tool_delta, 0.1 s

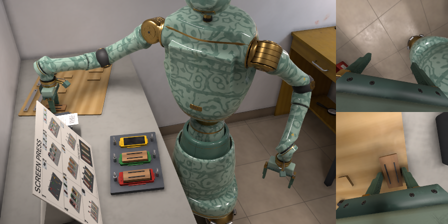R -525 922 1230, -1 100 0, 3 0 -100, 53. L 514 1217 1037, 0 100 -1, -87 0 49, 110. Base. Camera 1744, 0 61 79, 100 0 0

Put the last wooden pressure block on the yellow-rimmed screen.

R500500502 L500500500 B500500500
